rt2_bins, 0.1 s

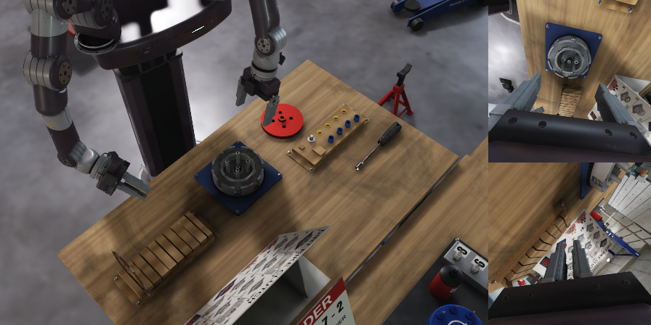R 396 -282 971, 74 52 -42, -16 75 65, 15. L 425 73 1110, 5 -27 -96, 98 19 0, 94. Base. Camera 1175 -439 2173, -48 30 -82, 56 83 -2

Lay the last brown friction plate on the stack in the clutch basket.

0 137 109 128 108 118 126 206 128 128 128 128 128 128 1 128 128 128
